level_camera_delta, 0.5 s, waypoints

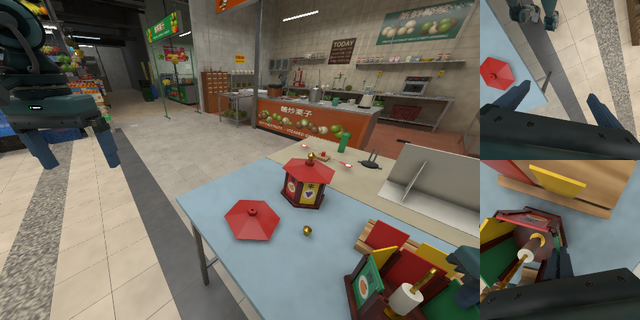R 443 392 140, -1 100 0, 94 1 -34, 3. L -311 154 274, 0 100 -1, -100 0 -5, 110. Base. Camera 528, 0 48 88, 100 0 0

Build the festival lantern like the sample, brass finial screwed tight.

R501503500499500500513 L501500501 B500500500
